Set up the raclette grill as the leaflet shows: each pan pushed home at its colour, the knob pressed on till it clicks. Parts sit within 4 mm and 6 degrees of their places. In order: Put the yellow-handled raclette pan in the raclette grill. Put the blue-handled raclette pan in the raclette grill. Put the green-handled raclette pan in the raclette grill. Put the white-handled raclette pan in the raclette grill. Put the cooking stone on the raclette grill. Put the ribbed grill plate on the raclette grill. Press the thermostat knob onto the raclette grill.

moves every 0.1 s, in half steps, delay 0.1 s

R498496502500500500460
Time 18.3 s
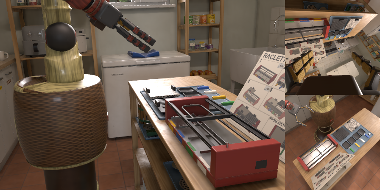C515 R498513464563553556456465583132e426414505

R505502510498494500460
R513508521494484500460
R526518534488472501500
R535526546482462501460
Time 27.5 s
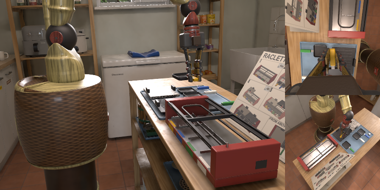C515 R551559520504599487403501477019e466424535

R444496448500552500500
R442496448500552500500
R442496448500552500500
R443496450498550502500
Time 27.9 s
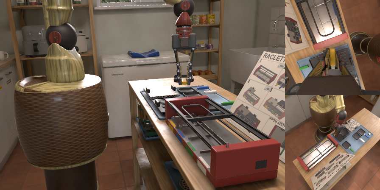C515 R537559508498599487402501520019e459422530

R445496450498550502500
R445496450500552502500
R442494448500552500500
R442496448500552500500
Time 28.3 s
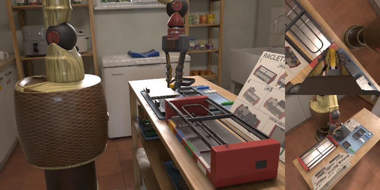C515 R526559497493599489417500555019e455420526

R442496448498550500500
R444496448498550502500
R443496450498552502500
R443498450500552500500
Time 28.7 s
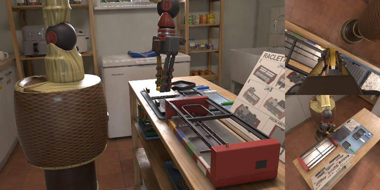C515 R514559486489599492443500582019e450420522

R445496452500550500500
R455496461498538500500
R468496474498528502500
R479496485498518502500
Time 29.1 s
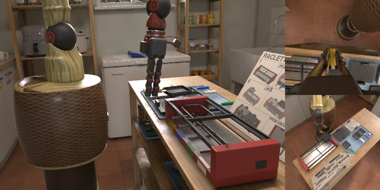C515 R504559476487599496472500596019e447419519

R487496491498512500500
R492496495
hold
hold
